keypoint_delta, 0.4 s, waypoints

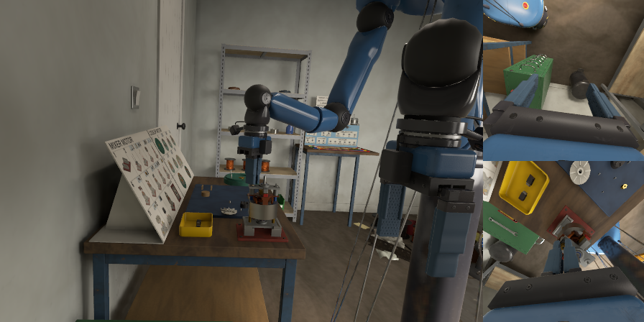R 43 190 838, 0 100 0, 60 0 80, 9. L 219 149 354, 0 100 0, 7 0 -100, 94. Base. Camera 350, 1 16 99, 100 -6 0

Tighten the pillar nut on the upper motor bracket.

R500499500497501523502501477 L500500500 B500500500
